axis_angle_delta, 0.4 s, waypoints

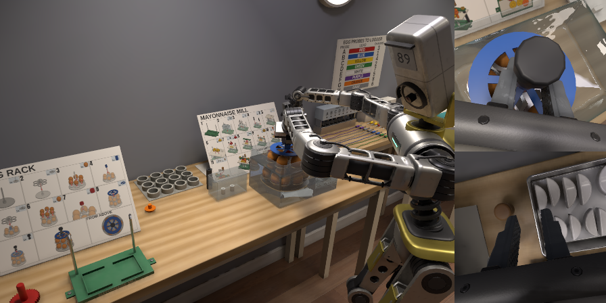R 477 -658 990, 25 -23 -94, -69 -72 -1, 25. L 446 -191 1105, 8 -71 -70, -99 -11 0, 25. Base. Camera 400 1079 1617, 20 -89 -41, -97 -22 0

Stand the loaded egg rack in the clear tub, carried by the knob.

right position: -0.1 0.0 0.0
left position: -0.1 0.0 -3.9; rotation: 0.89 0.45 0.05 0.4; gripper: 0.0
base: 0.0 0.0 0.0
